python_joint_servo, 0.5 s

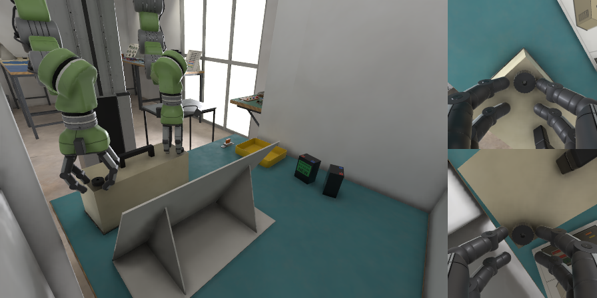R joints 6 4 46 52 134 128 67, 550 -245 165, 0 0 -100, 48 88 0, 32, tips 19 -24 147, 18 24 147, -18 23 146, -18 -23 146. L joints -23 2 46 55 134 129 -63, 507 14 165, 1 0 -100, 76 -65 1, 32, tips 18 24 146, 18 -24 146, -18 -23 146, -18 23 146. Torso joints 830. Base. Camera 1060 -357 494, -59 67 -45, 72 69 7
right.servo_j([0.099, 0.072, 0.806, 0.903, 2.345, 2.231, 1.171])
right.gripper.move(0.032)
right.move_thumb(0.019, -0.024, 0.147)
right.move_index(0.018, 0.024, 0.147)
right.move_middle(-0.018, 0.023, 0.146)
right.move_ring(-0.018, -0.023, 0.146)
left.servo_j([-0.407, 0.035, 0.800, 0.966, 2.335, 2.249, -1.108])
left.gripper.move(0.032)
left.move_thumb(0.018, 0.024, 0.146)
left.move_index(0.018, -0.024, 0.146)
left.move_middle(-0.018, -0.023, 0.146)
left.move_ring(-0.018, 0.023, 0.146)
torso.move(0.830)
base.move(0.000, 0.000, 0.000)

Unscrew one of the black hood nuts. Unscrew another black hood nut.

right.servo_j([0.116, 0.071, 0.746, 0.995, 2.319, 2.270, 1.644])
right.move_thumb(0.019, -0.025, 0.147)
right.move_ring(-0.018, -0.023, 0.147)
left.servo_j([-0.397, -0.021, 0.887, 0.923, 2.344, 2.234, -1.623])
left.gripper.move(0.031)
left.move_thumb(0.018, 0.023, 0.146)
left.move_index(0.018, -0.024, 0.147)
